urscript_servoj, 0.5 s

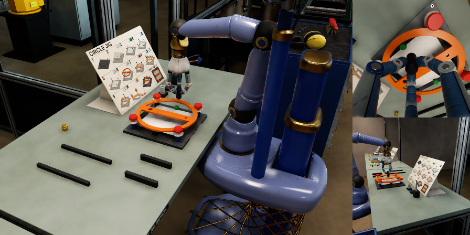R joints 36 -21 33 119 11 78 -117, 324 37 130, 1 -1 -100, -35 94 -1, 16, tips 0 -16 146, 15 8 146, -13 8 146. Torso joints 376. Base. Camera -186 1125 747, 37 -77 -53, -90 -43 0
servoj([0.6276, -0.3579, 0.5806, 2.0828, 0.1922, 1.3569, -2.0403])
rq_move(226)
set_thumb([0.000, -0.016, 0.146])
set_index([0.015, 0.008, 0.146])
set_middle([-0.013, 0.008, 0.146])
set_torso([0.376])
set_base([0.000, 0.000, 0.0000])

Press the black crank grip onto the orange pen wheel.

servoj([0.3438, -0.4945, 0.5625, 2.2276, 0.2621, 1.3496, -1.8100])
rq_move(253)
set_thumb([0.000, -0.004, 0.140])
set_index([0.000, -0.001, 0.138])
set_middle([0.002, -0.001, 0.137])
